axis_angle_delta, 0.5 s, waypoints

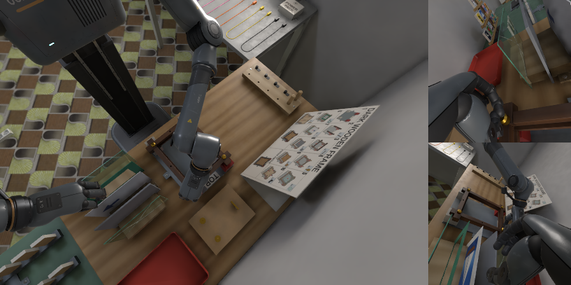R 456 -258 244, 0 1 -100, 34 94 1, 31, tips 17 23 123, 26 70 125, 6 70 124, -13 40 67. L 597 -43 74, 1 -1 -100, -44 90 -1, 0, tips 14 -44 104, 24 -46 106, 6 -45 64, -13 -42 57. Base. Camera 697 -61 805, -23 26 -94, 67 74 4

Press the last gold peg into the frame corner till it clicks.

right position: 0.0 0.0 0.1; rotation: -0.65 -0.73 0.21 0.1; gripper: 3.0; thumb: 0.0 0.1 0.0; index: 0.0 0.1 0.0; middle: 0.0 0.0 0.0; ring: 0.0 0.0 0.0
left position: 0.0 0.2 -0.2; rotation: 0.85 -0.44 0.29 0.3; thumb: 0.3 0.2 0.3; index: 0.1 -0.4 0.3; middle: 0.0 0.1 0.7; ring: 0.0 0.1 0.6
base: 0.0 0.0 0.0
